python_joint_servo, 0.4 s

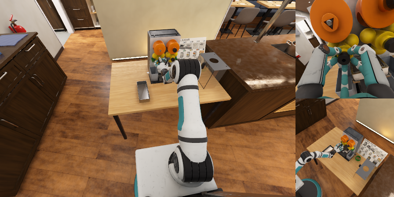R joints 7 53 88 -10 -52 169, 896 -74 235, 100 1 0, 0 -30 -95, 37, tips 0 -27 146, 24 -8 145, 15 20 145, -16 22 145, -26 -9 145. Torso joints 603. Base. Head -9 52. Camera 18 175 823, 61 -9 -78, -15 -99 0
arm.servo_j([0.130, 0.932, 1.539, -0.174, -0.908, 2.944])
arm.gripper.move(0.037)
arm.move_thumb(0.000, -0.027, 0.146)
arm.move_index(0.024, -0.008, 0.145)
arm.move_middle(0.015, 0.020, 0.145)
arm.move_ring(-0.016, 0.022, 0.145)
arm.move_little(-0.026, -0.009, 0.145)
torso.move(0.603)
base.move(0.000, 0.000, 0.000)
head.move(-0.150, 0.900)

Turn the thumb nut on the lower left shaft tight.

arm.servo_j([0.130, 0.931, 1.540, -0.173, -0.907, 2.478])
arm.gripper.move(0.042)
arm.move_thumb(0.000, -0.029, 0.146)
arm.move_index(0.028, -0.009, 0.147)
arm.move_middle(0.017, 0.023, 0.146)
arm.move_ring(-0.017, 0.023, 0.146)
arm.move_little(-0.027, -0.009, 0.146)
